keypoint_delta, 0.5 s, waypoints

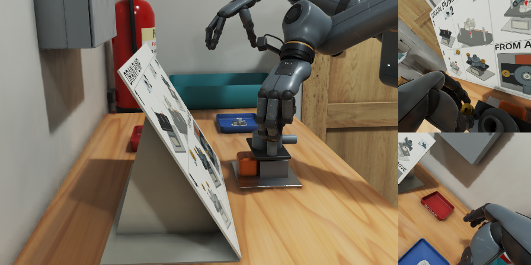R 90 107 1289, 0 100 0, -98 0 -19, 96, tips 17 -13 122, 29 106 123, 6 107 125, -18 107 121. L 136 234 845, 0 100 1, 51 -1 86, 17, tips 16 -30 123, 25 -65 124, 6 -61 123, -14 -43 57. Camera 341, 0 27 96, 100 2 0

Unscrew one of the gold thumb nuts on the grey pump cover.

R498502501501499499501499499 L497501504462499504538499493t500502500i500499499m500499500r500500500
